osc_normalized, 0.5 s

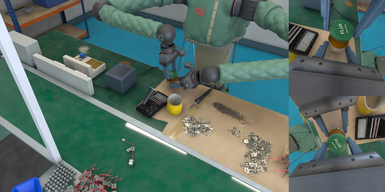R 675 57 89, 0 18 -98, 100 0 0, 64. L 676 89 41, 0 -82 -57, -100 0 0, 57. Camera 1567 525 822, -61 -43 -66, -57 82 -2

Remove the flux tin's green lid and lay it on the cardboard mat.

[0.001, -0.394, -0.295, 0.000, 0.000, 0.001, 0.05, -0.002, 0.001, -0.014, 0.107, -0.001, 0.003, 0.16]
